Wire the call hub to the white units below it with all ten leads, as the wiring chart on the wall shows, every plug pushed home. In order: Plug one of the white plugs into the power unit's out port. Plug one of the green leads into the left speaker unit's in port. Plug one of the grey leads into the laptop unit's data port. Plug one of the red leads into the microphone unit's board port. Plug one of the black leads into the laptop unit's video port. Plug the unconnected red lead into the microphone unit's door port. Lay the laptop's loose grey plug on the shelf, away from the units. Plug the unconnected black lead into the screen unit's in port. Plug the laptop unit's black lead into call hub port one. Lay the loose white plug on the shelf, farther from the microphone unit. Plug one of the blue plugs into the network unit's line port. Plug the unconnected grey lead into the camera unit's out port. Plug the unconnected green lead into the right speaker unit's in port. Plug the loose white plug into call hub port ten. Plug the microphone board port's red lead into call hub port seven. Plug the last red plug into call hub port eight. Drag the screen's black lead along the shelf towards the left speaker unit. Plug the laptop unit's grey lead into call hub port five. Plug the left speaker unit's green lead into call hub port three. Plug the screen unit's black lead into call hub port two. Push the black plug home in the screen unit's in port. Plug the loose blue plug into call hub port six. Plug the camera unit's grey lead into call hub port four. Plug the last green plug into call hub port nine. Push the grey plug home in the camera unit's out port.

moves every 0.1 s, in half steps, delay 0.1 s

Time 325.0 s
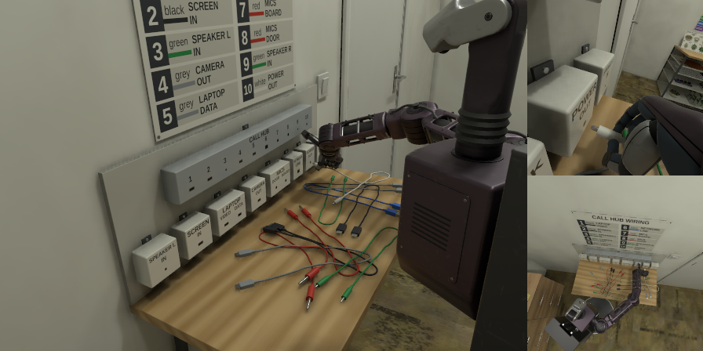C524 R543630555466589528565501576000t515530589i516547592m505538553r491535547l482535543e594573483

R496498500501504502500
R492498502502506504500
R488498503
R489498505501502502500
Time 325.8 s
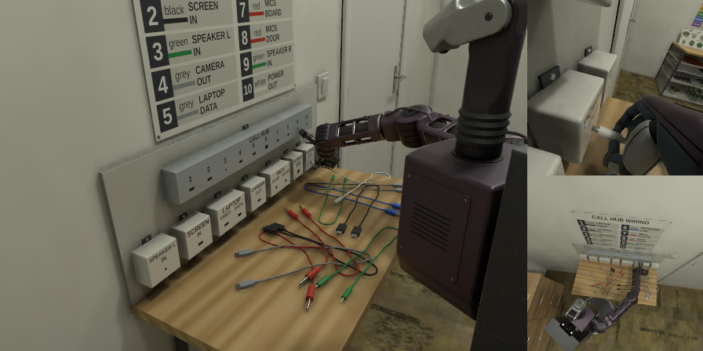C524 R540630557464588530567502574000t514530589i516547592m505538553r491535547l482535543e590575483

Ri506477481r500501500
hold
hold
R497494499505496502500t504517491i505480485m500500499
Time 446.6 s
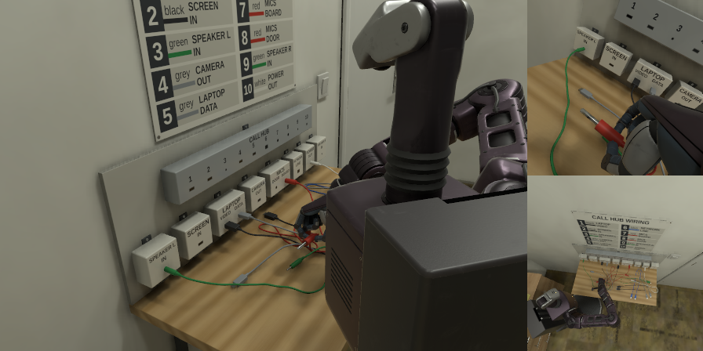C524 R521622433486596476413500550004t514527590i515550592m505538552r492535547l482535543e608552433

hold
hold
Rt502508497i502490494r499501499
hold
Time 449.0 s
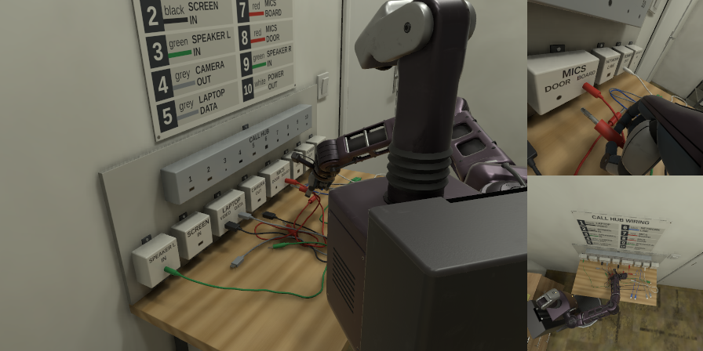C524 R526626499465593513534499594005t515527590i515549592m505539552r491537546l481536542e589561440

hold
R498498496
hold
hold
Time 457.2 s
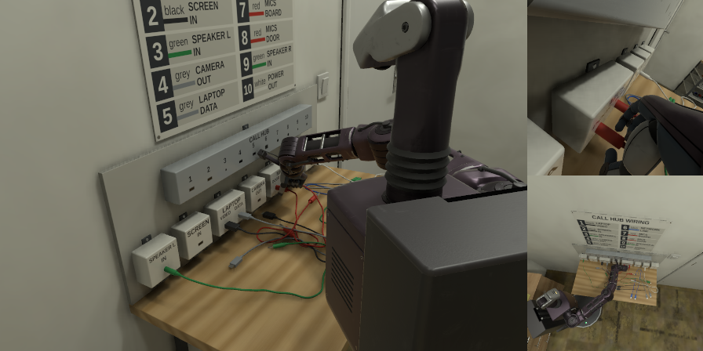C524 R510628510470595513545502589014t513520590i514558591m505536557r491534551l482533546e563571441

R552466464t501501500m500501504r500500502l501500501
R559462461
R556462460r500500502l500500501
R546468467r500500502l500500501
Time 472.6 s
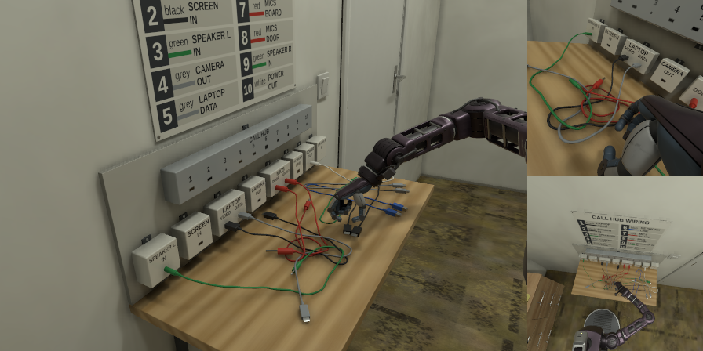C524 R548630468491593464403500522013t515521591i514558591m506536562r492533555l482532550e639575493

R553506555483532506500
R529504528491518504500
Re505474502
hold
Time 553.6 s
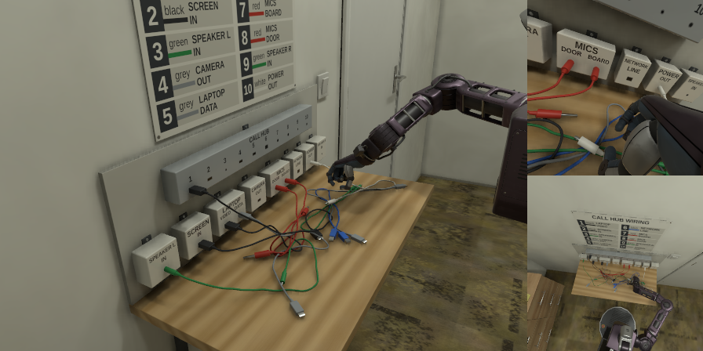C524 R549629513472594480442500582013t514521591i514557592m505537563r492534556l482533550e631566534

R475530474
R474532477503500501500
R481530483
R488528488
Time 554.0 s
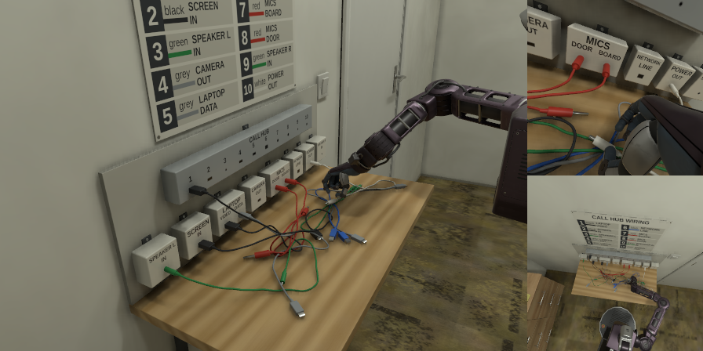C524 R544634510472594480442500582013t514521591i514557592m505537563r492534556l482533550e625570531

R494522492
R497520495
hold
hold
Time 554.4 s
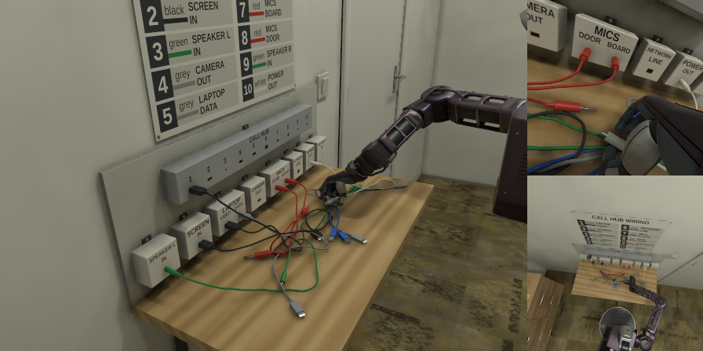C524 R542639508472594481442500582013t514521591i514557592m505537563r492534556l482533550e623574529

R501500497
hold
hold
hold
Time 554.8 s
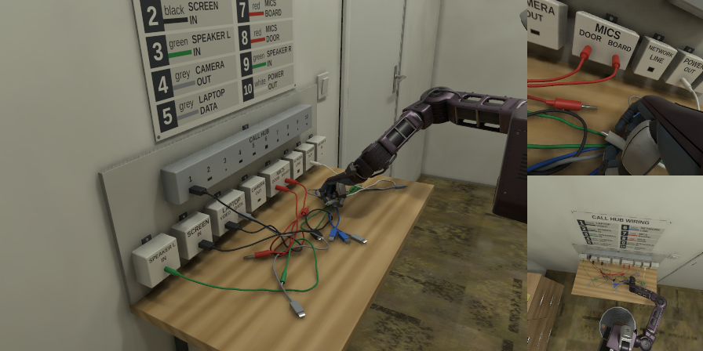C524 R542640508472594481442499582013t514521591i514557592m505537562r492534556l482533550e623575529

Rt501505500i501495500
hold
Ri501495500
Ri500495500
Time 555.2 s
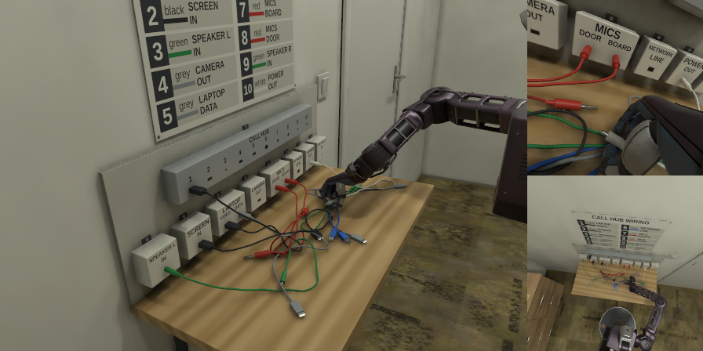C524 R542640508472594481442499582010t514524591i515555592m505537562r492534556l482533550e623575529

Rt500501500i500495500
Rt500502500i501495500
Rt500499500
Rt501507495i502492495m500500499r500500499l500500499
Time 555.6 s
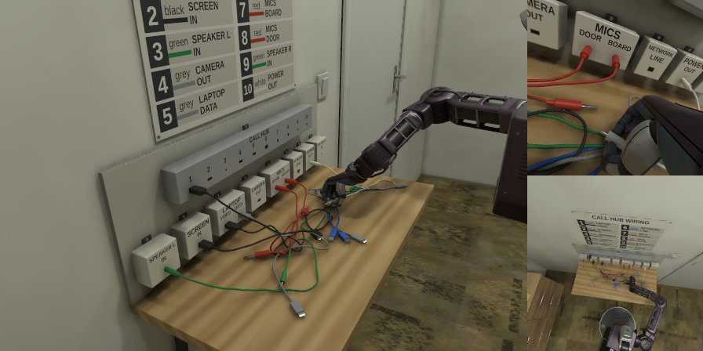C524 R542640508472594481442499582004t515527591i515549592m505537562r492534556l482533550e623575529

Rt502517490i503485489m500500497r500500497l500500498
Rt503523485i504481484l501500498
Rt503521487i504482486m500500497r500500497l501500498
Rt503522487i504480486m500500497l501500498
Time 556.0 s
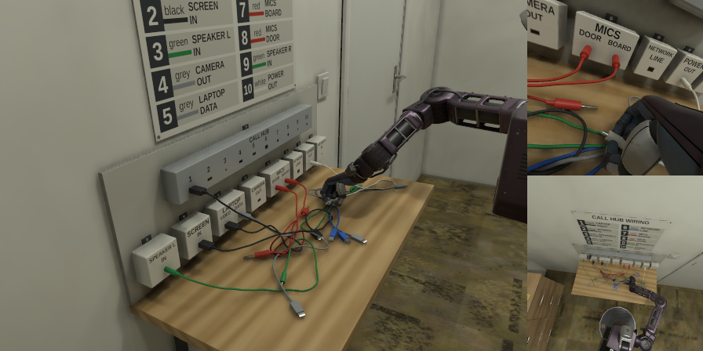C524 R542640508472594481442499582000t515529589i516547590m505537560r492534553l482533549e623575529

R504492498500498500500r499500498l500500498
R512478501498494501500i505480485m500500497r499500498l500500498
R520468499498484501500
R527470496500472500500m500500498r500500498l500500498
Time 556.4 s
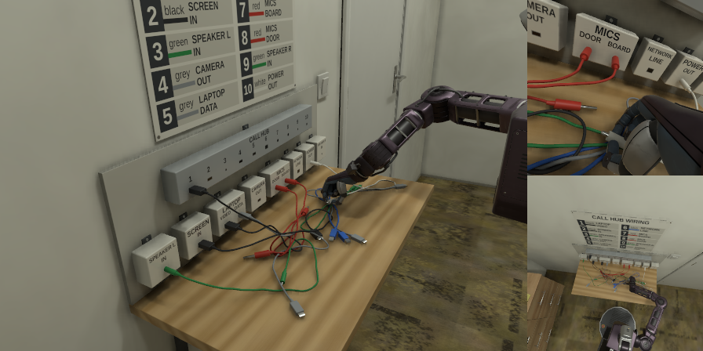C524 R543638508472594480441500581000t514529589i516547591m505537557r492534551l482533546e624573530

R530474493500464500500m500500498r500501498
R529476491500462500500
R533480486500462500500
R541488483500462500500t505522486i505480484m500501499r500501499l500501499
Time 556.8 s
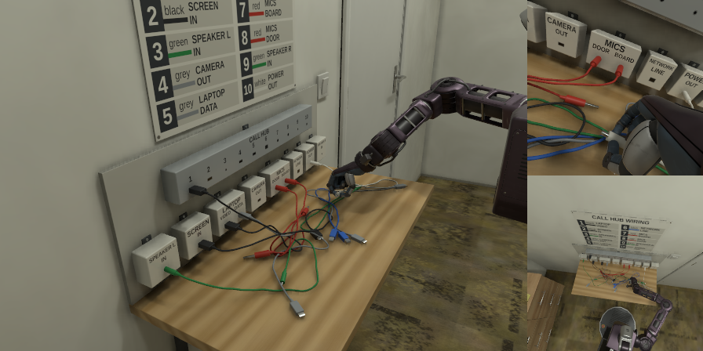C524 R549633507477594474425500566000t514529589i516547591m505537554r492534549l482533544e632568535

R548496479500462500500
R554504474500462500500
R561510469499462498500e539484512
R562512468499462498500r500501499l500501499
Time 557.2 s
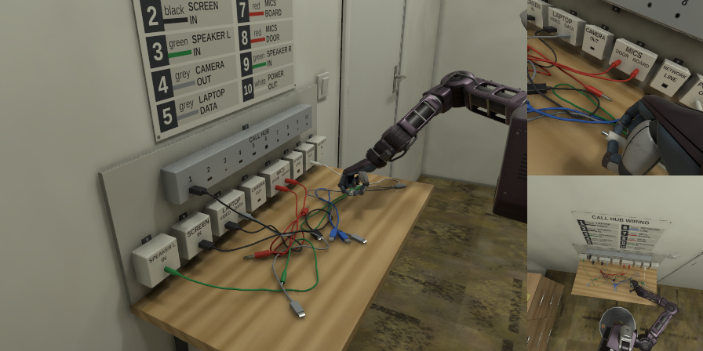C524 R559632504484594469410499543000t515529589i516547591m505538553r492535548l482534544e641565538

R562512468500462500500
R561512469500462500500
R552514473499466498500
R538522477499476498500
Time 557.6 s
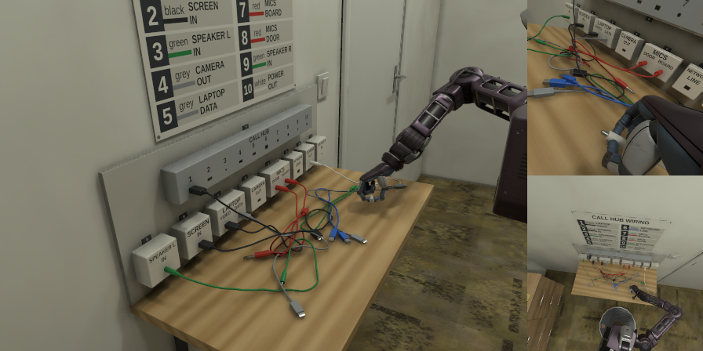C524 R570634498492594467402499521000t515529589i516547591m505538553r492536547l481535543e648563540

R522526485500486500500
R512526492500492500500
R505524496
R501522497
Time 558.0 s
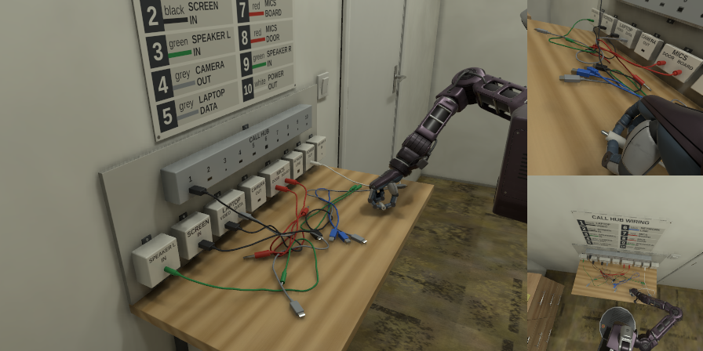C524 R577639494497594466400499505000t515529589i516547591m505538553r492536547l481535543e650565541

R499516498
R499508498
hold
hold
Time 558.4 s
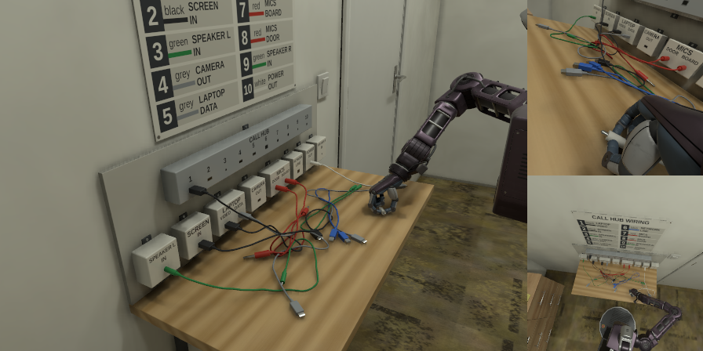C524 R577643494498594465400499505000t515529589i516547591m505538553r492536547l481535543e650568541

hold
Rt502512494i502488493
Rt500499500i500499500
Rt500498500i499502500
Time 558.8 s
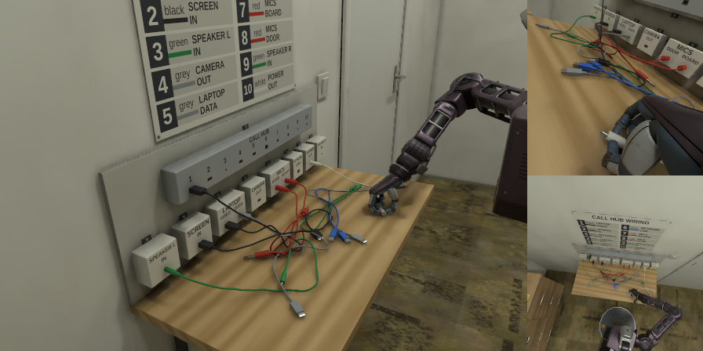C524 R577643494498594465400499505001t514529590i516547592m505538553r492536547l481535543e650568541

Rt500496500i499504499
Rt500494500i499508499m500499502r500500501l500500501
Rt500494501i499508500m500500505r500500503l501498502
Rt500498500i499505500m500500505r500499503l501498504
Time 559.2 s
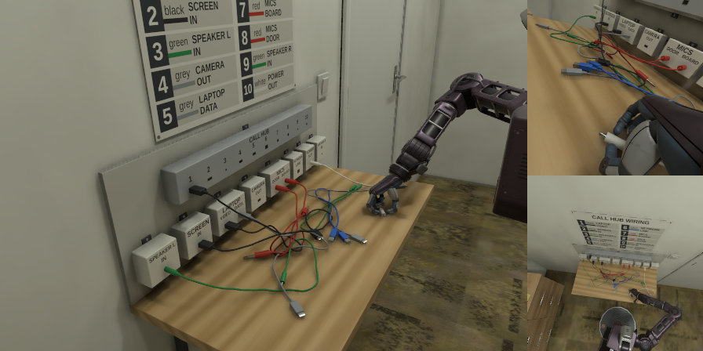C524 R577643494498594465400499505008t514524590i515552591m505537554r492536547l481535543e650568541

Rt500501500i500501500m500500505r500498505l500499503
R499490498m500499504r500499503l500500502
R499476498m500499503r500500503l500500503
R499458498502500499500m500500502r500500502
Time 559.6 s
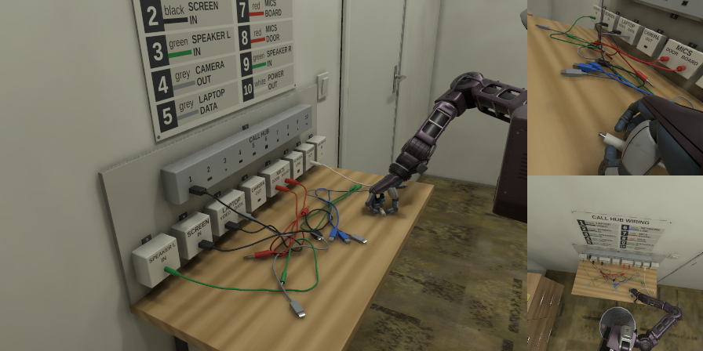C524 R577642494498594465400499505012t514522590i514556591m505537560r492534552l482533547e650568541

R499442498
R499438498r500500501l500500501e496426482
R500446496r500500501e499436483
R500464496e501460488
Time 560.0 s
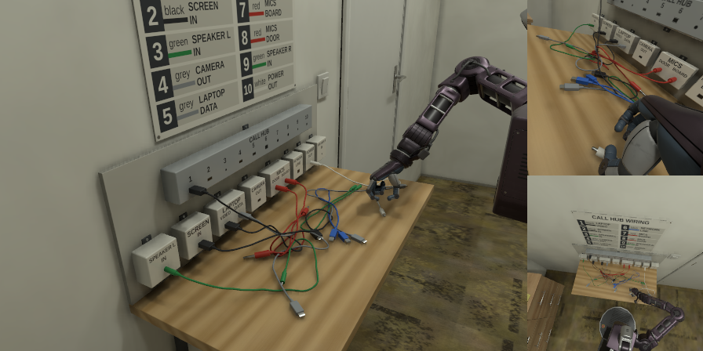C524 R577632495498594466400500505011t514523590i515556591m505537562r492534554l482533549e650556539

R499484498499500498500r500499501l501500501e503486496
hold
R499500498
hold
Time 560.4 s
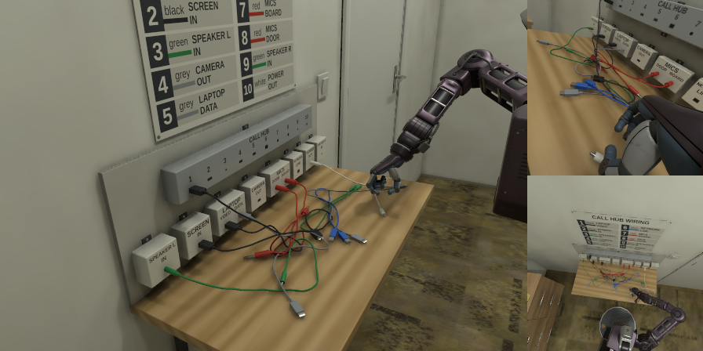C524 R577627495499594466400500505011t514523590i515556591m505537562r492534556l482533550e650551538

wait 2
B500503498
B500510490
B501522479
B503534467
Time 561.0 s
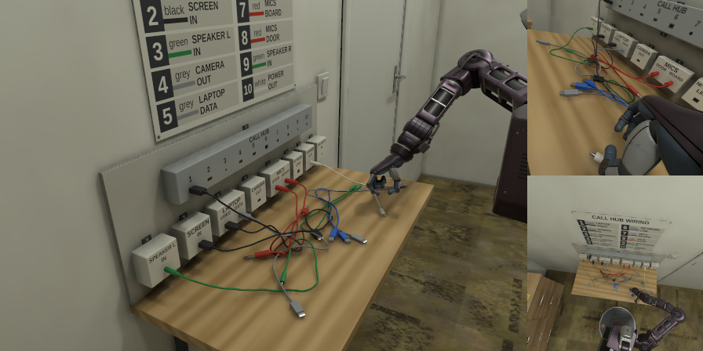C524 R577627494498594466400500506011t514523590i515556591m505537562r492534556l482533550e650552537

B504545458
B505554449
B505561442
B506566437
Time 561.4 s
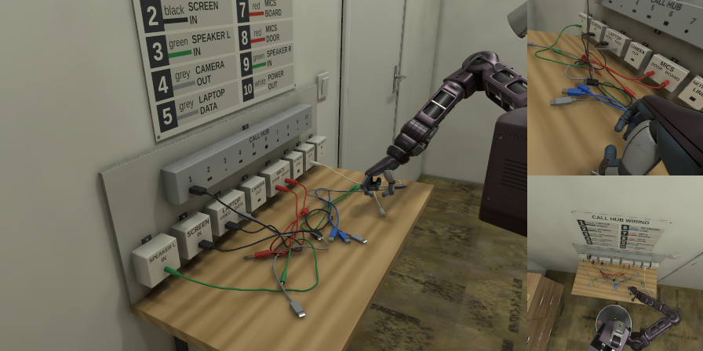C524 R571627491494594466402500517011t514523590i515556591m505537562r492534556l482533550e649552526

B507570433
B507570432
B507569434
B506565438
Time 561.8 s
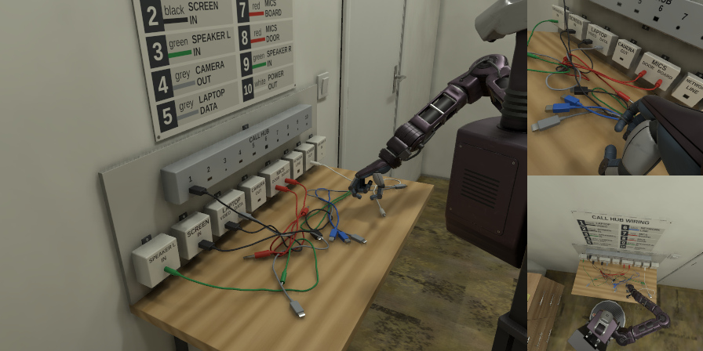C524 R562627488488594468406500535011t514523590i515556591m505537562r492534556l482533550e645552508

B505559444
B504552450
B504542460
B503531470
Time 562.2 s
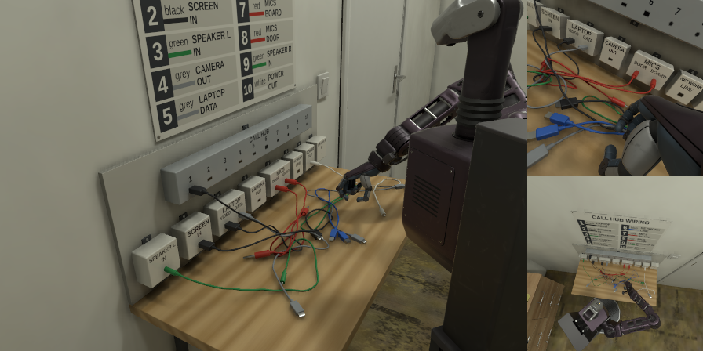C524 R553627487483594470414500550011t514523590i515556591m505537562r492534556l482533550e639552493

B501520481
B500508492
hold
hold
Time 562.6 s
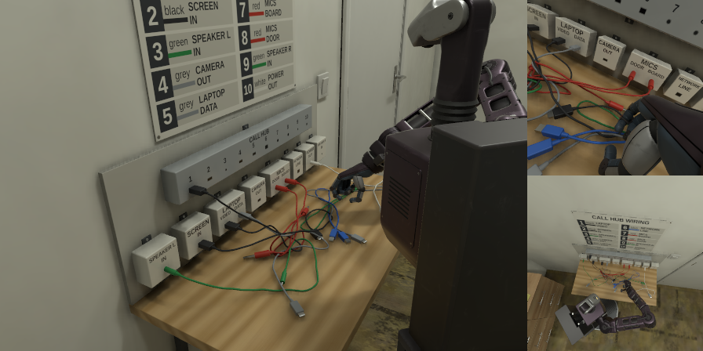C524 R550627488482594471417501555011t514523590i515556591m505537562r492534556l482533550e635552488

hold
hold
hold
hold
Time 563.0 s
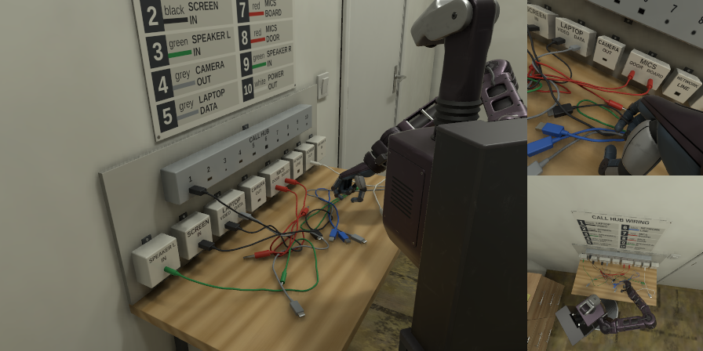C524 R551627488481594471417500555011t514523590i515556591m505537562r492534556l482533550e636552488

hold
R496500497
R489506485496494502500e494512505
R472516465489486505500e485532514
R457522447483482510500e478550519
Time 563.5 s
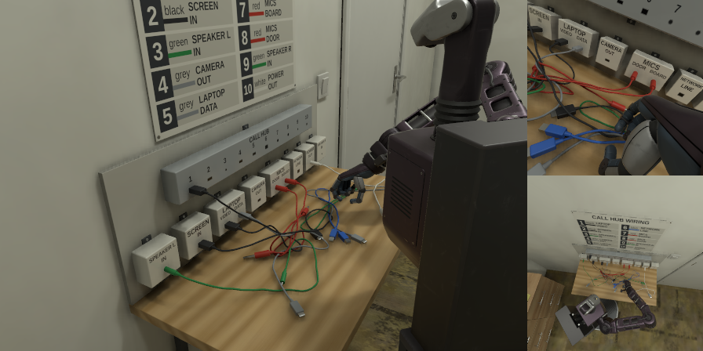C524 R549628486481593469415501553011t514523590i515556591m505537562r492534556l482533550e635552488

R459518451483484510500e479548517
R476510472490490507500
hold
hold
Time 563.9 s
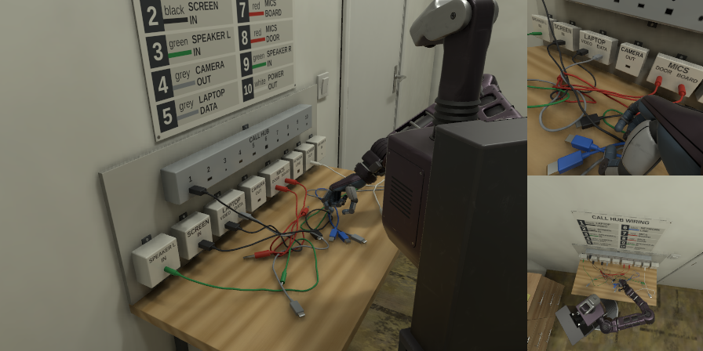C524 R543631478480589459411501545011t514523590i515556591m505537562r492534556l482533550e631560492

hold
hold
R493500494501502502500t499490501i499510500
R489500490504502503500t499484506i498520508
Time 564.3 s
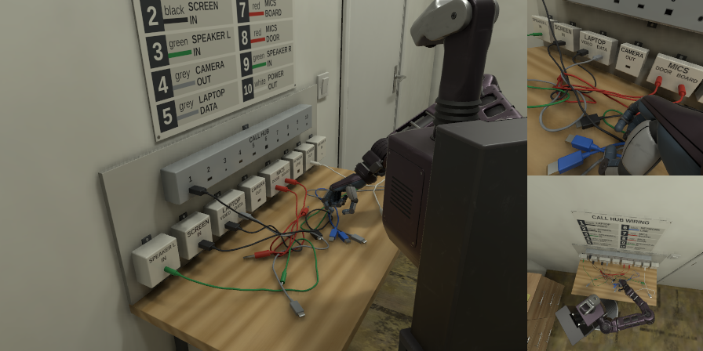C524 R543631478479589459411500545012t514522590i515557591m505537562r492534556l482533550e631560492

R488500488504502503500t499481512i498524514
R488500488504502503500t499482512i499519511
R486500489t500486507
R486500489502502504500t500493502
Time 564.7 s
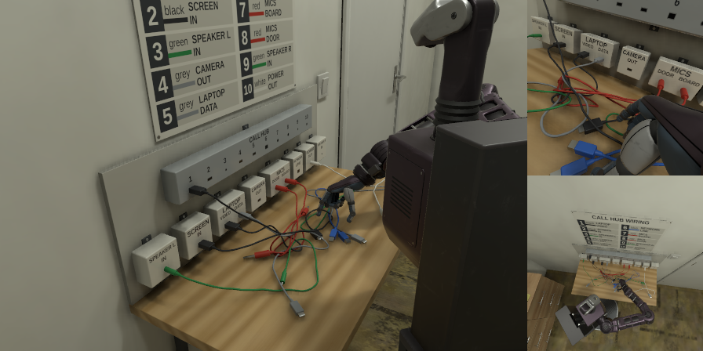C524 R540631476477589461411497546050t513499604i512585605m505537562r492534556l482533550e632566492

R486500489502502504500t500497500
R487500491504504503500
R486500489504502503500
R485502487504502503500
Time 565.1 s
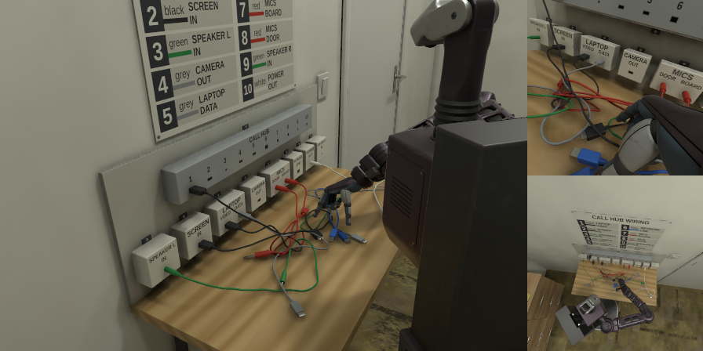C524 R538631475474589463412495548054t513494604i512584606m505537562r492534556l482533550e632571493

R486502489502502504500
R486500489502502504500
R487500491504502503500
R486500489504502503500
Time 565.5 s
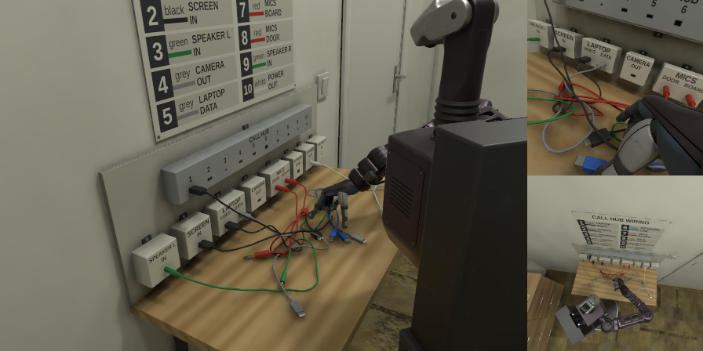C524 R535632473472589465413492549054t513494604i512584606m505537562r492534556l482533550e631575493

R486500489502502504500
R486500489502504504500
R486500489504504503500
R488502488504502503500
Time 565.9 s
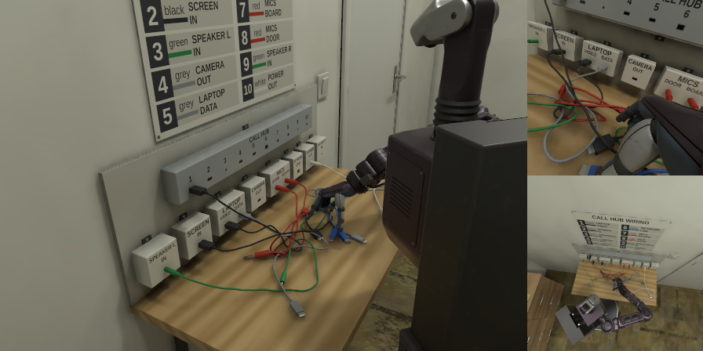C524 R533632471469589467414489550054t513494604i512584606m505537562r492534556l482533550e629579493

R492512493
R496524495
R499530498
R500530500
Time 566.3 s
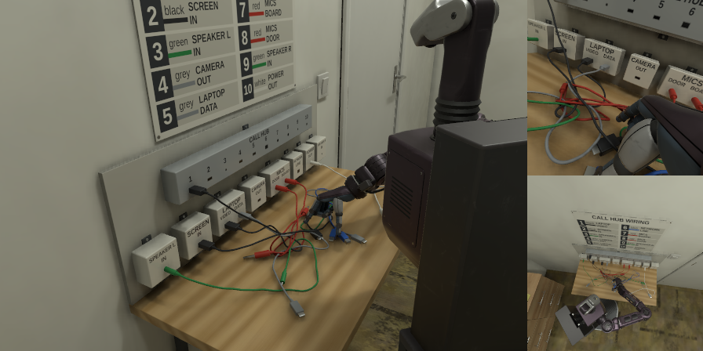C524 R531635470468589468415488551054t513494604i512584606m505537562r492534556l482533550e628584493

R508520507
R516508515
R524502513
R527500505
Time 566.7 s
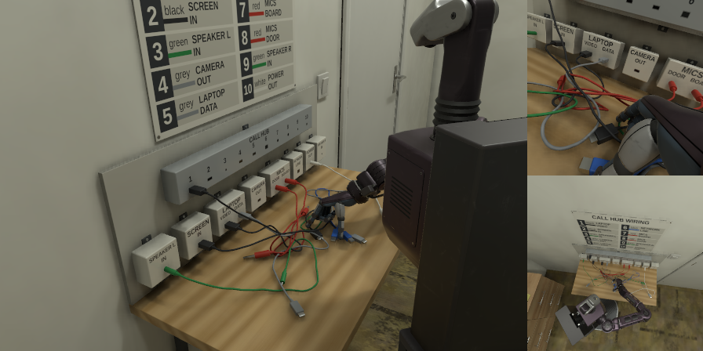C524 R534638472468589468415488551054t513494604i512584606m505537562r492534556l482533550e630586492

R529500500
R526500499
R517500499
hold
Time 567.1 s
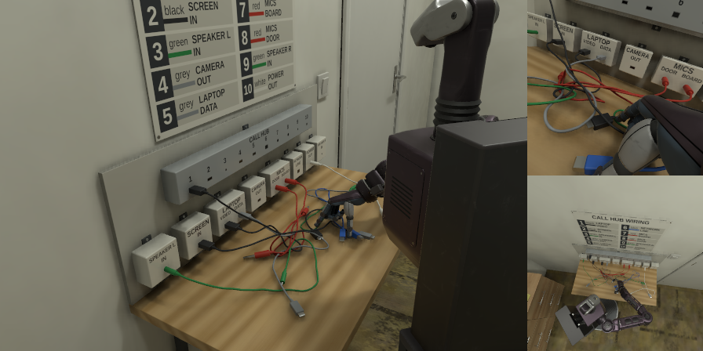C524 R539638473468589468415488551054t513494604i512584606m505537562r492534556l482533550e636585491

hold
hold
R499496498500502500500t500505499i500495497
R501492497499504498500t500510494i500490490
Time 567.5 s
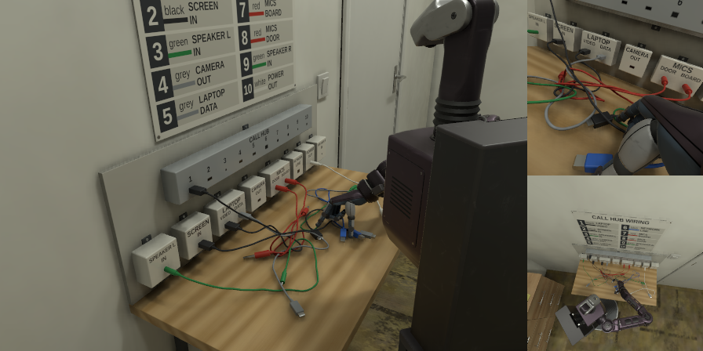C524 R540638473468589468415488551054t513494604i512584606m505537562r492534556l482533550e637585490

R504492494496506497500t499512488i500490488
R506494493496508495500t500511487i501491489e500494500
R507500492495510494500t500510491i501490494e500496500
R506502490495510494500t501510496i501490497
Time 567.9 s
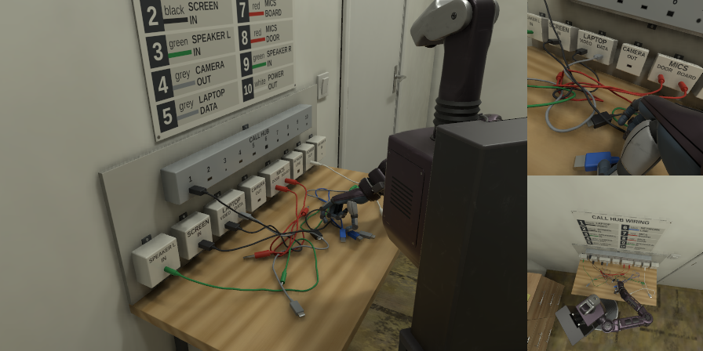C524 R541637472469589468417491555031t513509593i513568593m505537562r492534556l482533550e638584490

R506502490493510494500t500505499i500497499
R505504491494510496500t501511498i502491497m500500498r500500498l500500498
R506506493496508495500t500502500i500497500m500500501r499500500l500500499
R506506493497508495500i500499501m500500501r500500501l500500501
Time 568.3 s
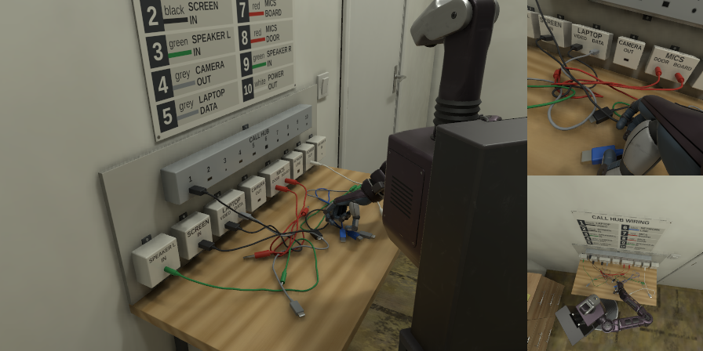C524 R542638470469589466421496561015t514520590i515558590m505537561r492534555l482533549e638585490

R504508494497508495500t500498500i500500501r500500501l500500501
R501508493496506497500t501507498i502491497m500500498r500501499l500500499
R501510493t501501500i500501500m499500500r500501500l500500499
R500510496499502498500t500499501l500500501
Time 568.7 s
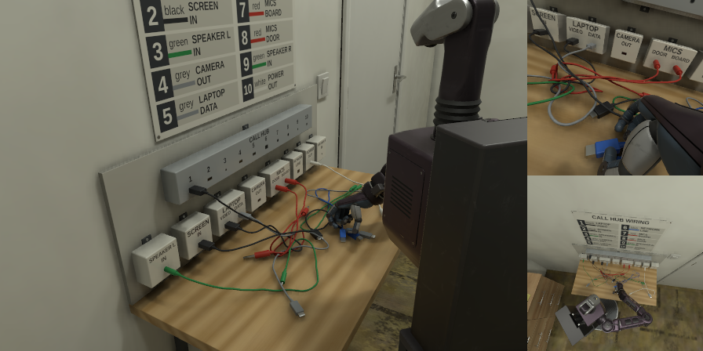C524 R543639469470589465424499564014t514520590i515556590m505537562r492534555l482533550e638587490

R500512496m500500501r500500501l500500501
R498512496
R499512498500500500500
R499514498
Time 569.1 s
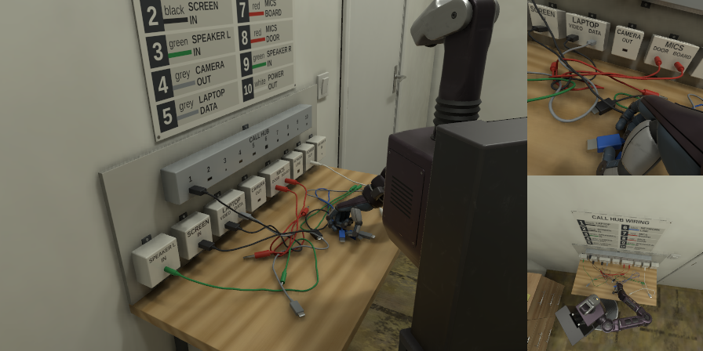C524 R544641469470589465424500565016t515520590i514559591m505537562r492534556l482533550e638589490

R499514498t498499500
Rt496499500
hold
Rt497500500
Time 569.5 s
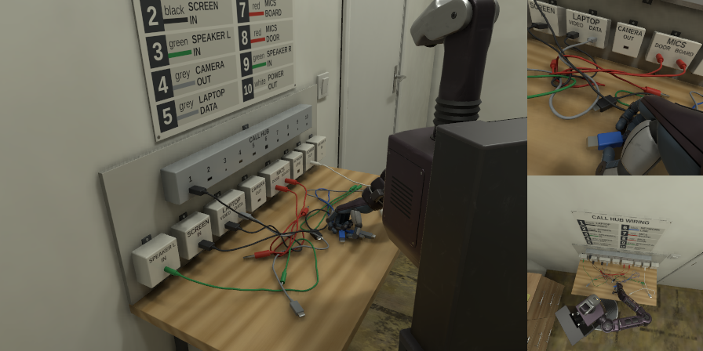C524 R544643468471589465424501565017t514519590i514560591m505537562r492534556l482533550e637590489

Rr500499499
hold
Rt501505500i500496500
hold
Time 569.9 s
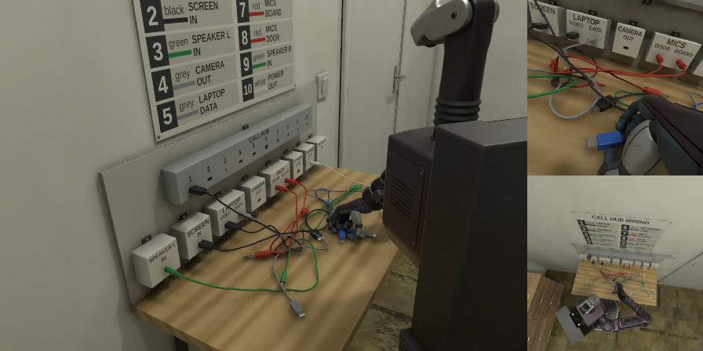C524 R544643469470589465424500565017t513519590i514559591m505537562r491534555l482533550e637590489

Ri500496500
Ri501496501
Rt500502500i500496501
Rt500498500i501495500
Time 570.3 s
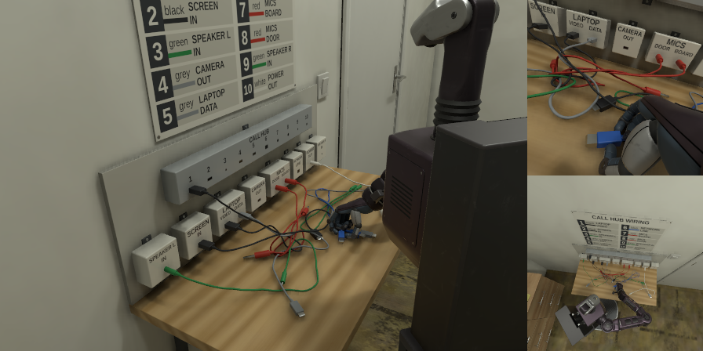C524 R544643469470589465424500565010t514524591i515554592m505537562r491533555l482533550e638590489

Rt500502499i500495498
Rt502513494i503487492m500500498r500501498l500500498
Rt503522488i504481486m500500497r500500497l501500498
Rt503524486i504479484l501500498
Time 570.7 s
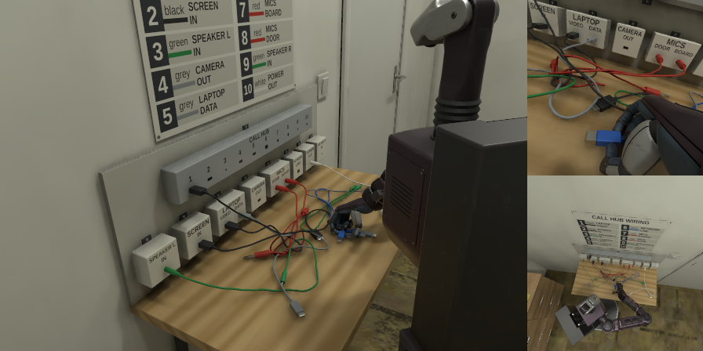C524 R544643469470589465424500565005t514526589i517550591m505537561r491534554l482533549e638590489

R500490500t503522487i503479485m500500497r500500498l501501498
R501470506r500500498l501500498
R502442513t503521487i504480486m500500497r500500498l500500498
R501418517t503517490i504482489r500500498l500500498
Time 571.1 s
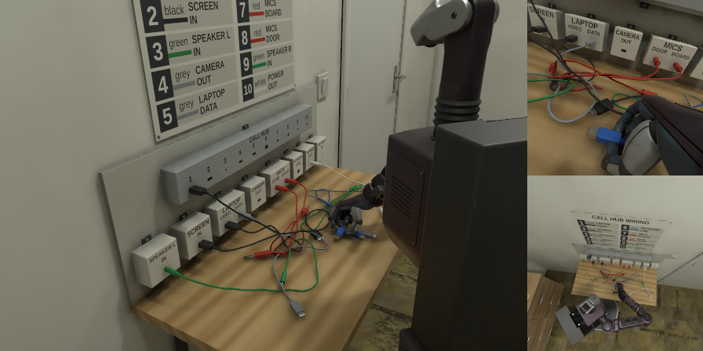C524 R544639470470589465424500565004t514527591i515550591m505537557r492533551l483533547e638588490

R502412519t502513493i503486493m500500497r500500498l500500498e511414504
R502424514t502511494i503488494r500501498
R502450508m500500498r500501498l500501498
Ri501488493m500501498
